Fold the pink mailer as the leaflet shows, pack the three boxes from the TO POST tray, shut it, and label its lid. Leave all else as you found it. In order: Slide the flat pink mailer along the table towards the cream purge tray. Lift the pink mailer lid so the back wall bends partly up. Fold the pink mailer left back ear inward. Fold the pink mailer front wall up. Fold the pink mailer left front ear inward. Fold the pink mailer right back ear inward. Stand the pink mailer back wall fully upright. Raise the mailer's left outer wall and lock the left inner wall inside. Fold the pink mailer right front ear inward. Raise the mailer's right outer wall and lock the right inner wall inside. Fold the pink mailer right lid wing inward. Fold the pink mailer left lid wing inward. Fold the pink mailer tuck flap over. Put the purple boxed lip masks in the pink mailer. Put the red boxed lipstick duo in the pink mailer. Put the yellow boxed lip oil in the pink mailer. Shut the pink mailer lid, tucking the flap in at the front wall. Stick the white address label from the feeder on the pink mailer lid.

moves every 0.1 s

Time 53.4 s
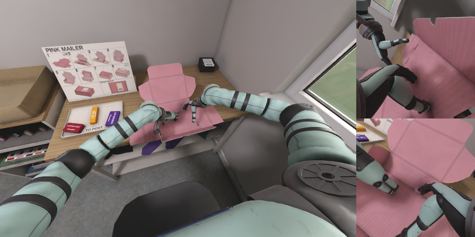C553 R517630355476591467465524591081t513479598i518599598m503600599e598572309 L492637347491597523411502455058t511497605i516425605m503428605e425593275

R500500501500500500500 Lt501495500i502503501m500498500
R508492497499501503500i500501500 Lt502497500i502502500
R517486495497502506500i499501500 Lt502499500
R523487496497502507500 Li502501500m500499500
R525490499497502508500
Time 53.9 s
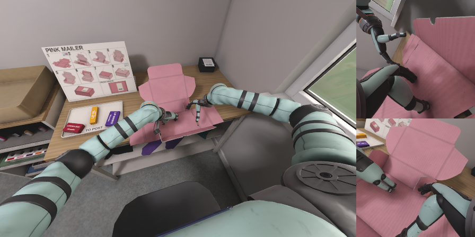C553 R523626353469588465465524591081t513479598i518599598m503600599e604569305 L492637347491597523411502455057t511495604i516425605m503426605e425593275

R525494505496502509500 Lt502500501i502500501m500499500
R524498508496502508500
R514499506498501505500
L497510500t502501500
hold
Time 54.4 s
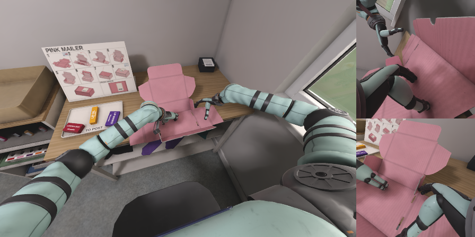C553 R532625355458582462465524591081t513479598i518600598m503600599e609567300 L492637347491597523411502455057t511495605i516426605m503425605e425593275

hold
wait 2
R500500501
hold
R499500501
hold
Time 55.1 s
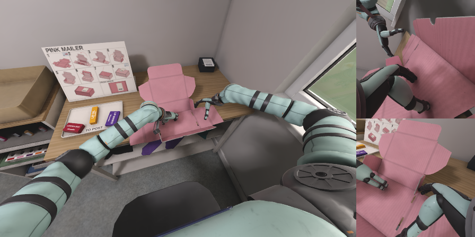C553 R532625356458582462465524591081t513479598i518600598m503600599e609568300 L492637347491597523411503455057t511495604i516426605m503425605e425593275

hold
Re500503499
R499499500e499517494
Re496532489
R499499500e492539487
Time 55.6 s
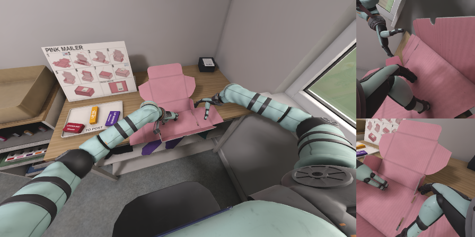C553 R532625356458582462465524590081t513479598i518600598m503600599e609575298 L492637347491597523411503455057t511495604i516426605m503425605e425593275

Re487541486
Re481542486
Re476541487
Re471540488
Re466537489
